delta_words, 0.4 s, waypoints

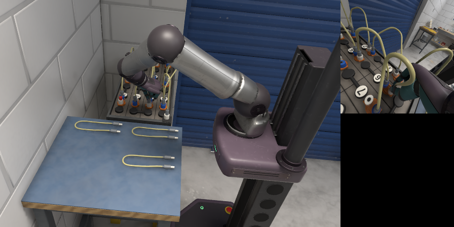R -28 718 1049, -8 96 28, 96 0 29, 0, tips 16 37 124, 17 54 126, 6 45 63, -10 41 57, -22 42 51. Base. Camera 792, 5 61 79, 100 -9 0

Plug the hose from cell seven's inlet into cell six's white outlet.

R left 1 up 16 near 9 tipnear 1 ccw 1 open 1t499497499i498505498m500499508r500499505l501498505 B500500500
